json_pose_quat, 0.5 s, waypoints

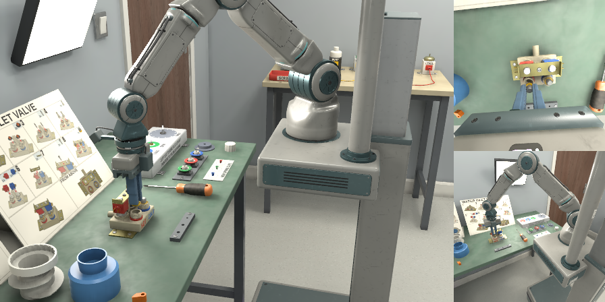R 417 415 83, -1 0 -100, 5 -100 0, 12. Base. Camera -77 1350 603, 26 -90 -36, -96 -28 0
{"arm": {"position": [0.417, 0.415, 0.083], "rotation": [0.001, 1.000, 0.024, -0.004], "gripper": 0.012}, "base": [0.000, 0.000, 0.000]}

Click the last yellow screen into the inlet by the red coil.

{"arm": {"position": [0.418, 0.416, 0.073], "rotation": [0.001, 1.000, 0.022, -0.003], "gripper": 0.000}}
